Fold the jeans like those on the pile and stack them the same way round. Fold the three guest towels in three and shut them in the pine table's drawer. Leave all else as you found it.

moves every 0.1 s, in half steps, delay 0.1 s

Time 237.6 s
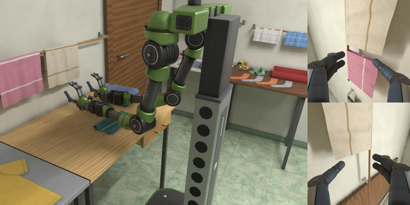C524 R401652675431439539552420470066t500458646i512540647m488541647e533659635 L378652630427439532445579525065t500542645i512459647m488459646e490660548

R498500501t500501500 L499498503
R494500505 L496500509
R486504512 L489502517
R479506515 L481504524
R474508520 L475506526500502500500
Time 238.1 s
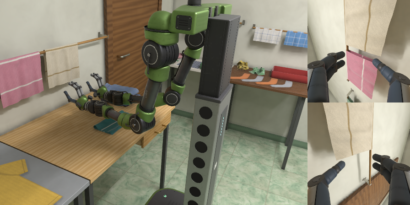C524 R400653676431439539552421470065t500458646i512540647m488541647e532659635 L377652631428439532444579525065t500542645i512459647m488459646e489659550

R472508519500502500500 L472506528
R470506520 L470504525
R467504519 L469504523
R465502520 L467504519
R464502518 L466502517
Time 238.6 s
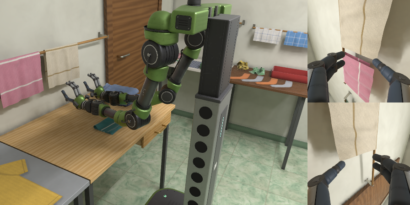C524 R394654680432439540552421469065t500458646i512540647m488541647e525656637 L371654636428439533445579525065t500542645i512459647m488459646e483656555

R464502518 L464502518
R464500518 L464500518
R466500517 L464498518
R464498518 L464498518
R464498518 L464498518
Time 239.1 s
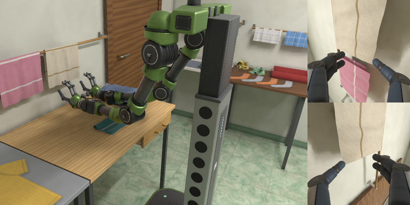C524 R386655684432439540552421469065t500458646i512540647m488541647e516652639 L364654640428439533444579525065t500542645i512459647m488459646e476653561

R464498518 L464498518
R466496517 L465496516
R466492517 L465494516
R470486516 L470486516
R473478514 L473478514
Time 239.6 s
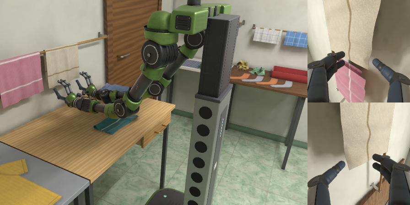C524 R379655687431439540552421469065t500458646i512540647m488541647e507647642 L356654644428439533445579525065t500542645i512459647m488459646e468647567

R482468509 L483470511
R491462505 L491462505
R502458499 L502458499
R511460494 L511458494
R520464490 L520464490
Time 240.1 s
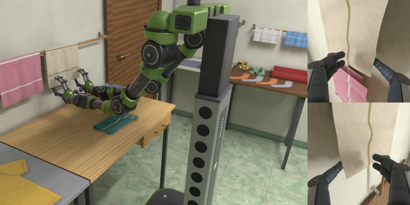C524 R375650690431439540552420469065t500458646i512540647m488541647e504644643 L352649646428439533445579525065t500542645i512459647m488459646e466645568

R527472486 L528472488
R527482486 L528480488
R523486488 L523488488
R516492492 L516492492
hold
